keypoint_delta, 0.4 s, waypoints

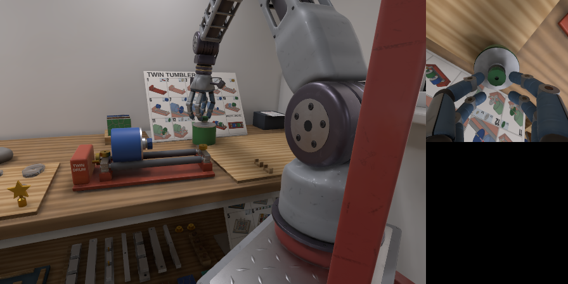R -42 176 947, -6 100 3, -52 -1 -85, 38, tips 18 -27 147, 18 27 147, -18 27 147, -18 -27 146. Base. Camera 290, 1 28 96, 100 -3 0

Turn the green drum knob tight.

R498501495469499497527500489i500500500m500500500r500501500
